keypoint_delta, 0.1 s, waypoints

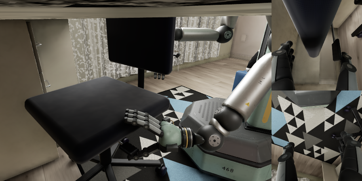R 163 310 997, 0 100 0, -43 0 -90, 126, tips 0 -75 145, 23 74 147, 0 74 147, -23 74 147. L -18 331 418, -100 1 4, 1 100 -1, 126, tips 0 78 144, 23 -74 147, 0 -74 147, -23 -74 147. Camera 767, 0 39 92, 100 1 0

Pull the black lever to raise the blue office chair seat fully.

R501500501499501500499501500 L498469500501495501501504499t500498501
